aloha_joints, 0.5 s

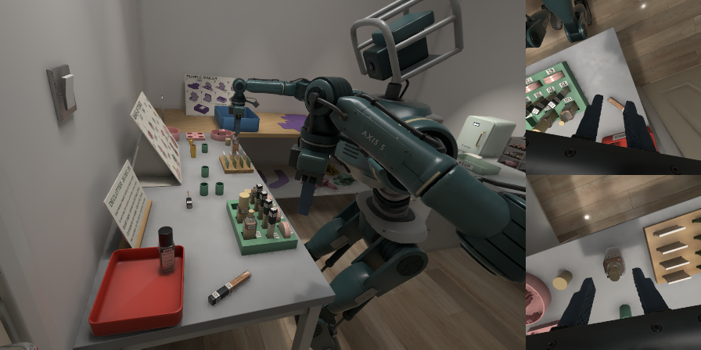R joints 105 68 -108 74 97 -88 -4, 482 -499 925, -1 0 -100, -17 99 0, 50. L joints 104 81 -76 127 109 -110 29, 310 330 1034, 0 0 -100, 35 94 0, 28. Torso joints 336. Base. Camera 441 777 1305, -8 -90 -43, -99 4 11
[1.816, 1.412, -1.333, 2.214, 1.908, -1.921, 0.514, 0.26, 1.835, 1.179, -1.878, 1.293, 1.684, -1.544, -0.072, 0.45, 0.336, 0.000, 0.000, 0.000]

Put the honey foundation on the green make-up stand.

[1.816, 1.412, -1.333, 2.214, 1.908, -1.921, 0.514, 0.26, 1.798, 1.176, -1.879, 1.294, 1.682, -1.505, -0.054, 0.45, 0.336, 0.000, 0.000, 0.000]
